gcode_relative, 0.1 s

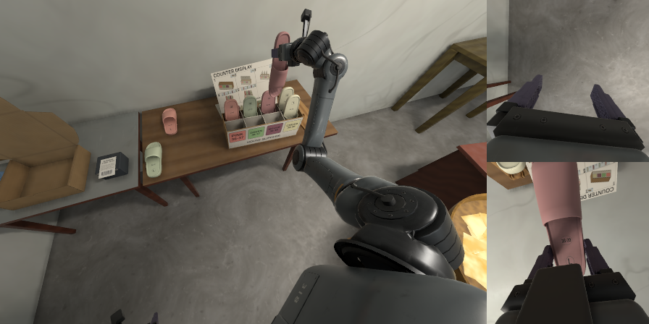R 551 -676 1244, 75 -49 -45, 55 84 0, 62. L 325 328 867, 35 14 -93, -48 -82 -30, 94. Base. Head -49 60. Camera 204 -50 1585, 33 -37 -87, -75 -66 0

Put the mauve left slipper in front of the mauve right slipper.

T1 G91 G1 X-0.6 Y-0.4 Z-0.7 A0.0 B0.0 C0.0 S58.4
